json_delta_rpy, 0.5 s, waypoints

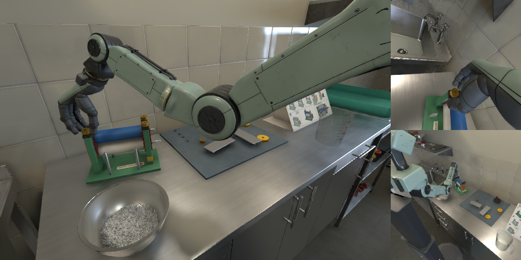R 816 168 190, 0 0 -100, 90 43 0, 39, tips 20 27 149, 27 85 150, 5 86 149, -16 86 146. Base. Camera 209 378 448, 55 -71 -45, -79 -61 -2

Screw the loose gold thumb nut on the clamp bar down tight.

{"arm": {"position": {"x": 0.6, "y": -2.6, "z": 0.4}, "rotation": {"roll": 0.0, "pitch": -0.3, "yaw": 35.6}, "thumb": {"thumb_x": 0.0, "thumb_y": -0.7, "thumb_z": -0.3}, "index": {"index_x": 0.2, "index_y": 0.0, "index_z": 0.0}, "middle": {"middle_x": 0.0, "middle_y": 0.8, "middle_z": 0.0}, "ring": {"ring_x": 0.0, "ring_y": -0.5, "ring_z": 0.0}}, "base": {"forward": 0.1, "left": 0.0, "turn_left": 0.0}}
